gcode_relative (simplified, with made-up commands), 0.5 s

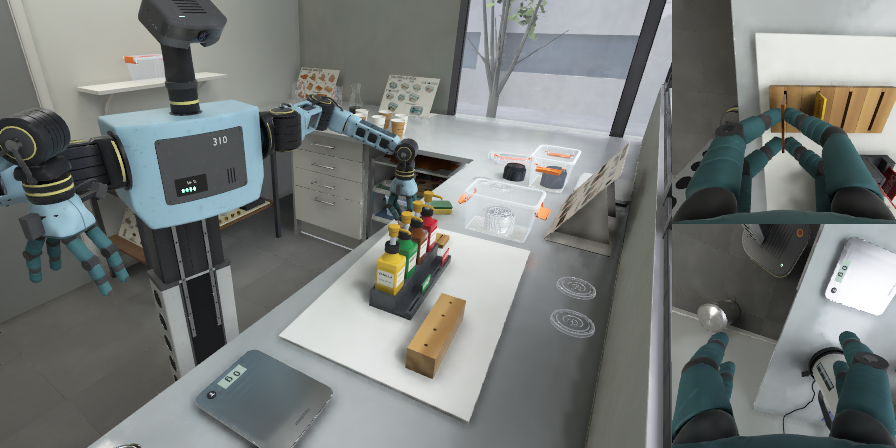R 279 -300 303, 0 0 -100, 83 56 0, 112, tips 19 -66 131, 19 66 131, -19 66 131, -19 -66 131. L 160 631 76, 0 0 -100, 95 32 0, 0, tips 19 6 131, 19 -8 131, -19 -8 131, -19 7 131. Base. Camera 956 -351 667, -67 59 -45, 66 76 0

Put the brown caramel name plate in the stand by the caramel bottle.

T1 G91 G1 X0.1 Y0.3 Z0.0
T2 G91 G1 X0.3 Y0.2 Z20.5 A0.0 B0.0 C0.0 S0.5
